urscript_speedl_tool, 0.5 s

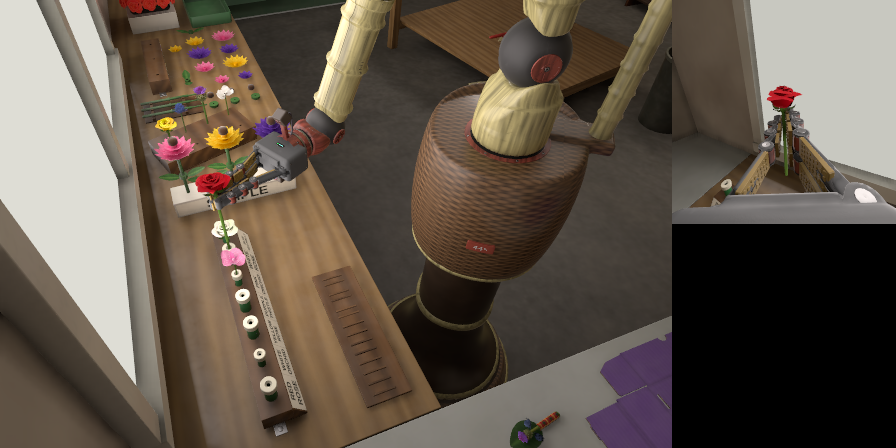R -201 566 591, -65 1 -76, -76 0 65, 5. Base. Camera 1772, 0 73 68, 100 0 0

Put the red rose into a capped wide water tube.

speedl(in_tool([-0.091, -0.233, 0.131, 0.13, -0.01, 0.00]), a=5)
rq_move(243)
set_base([0.000, 0.000, 0.000])
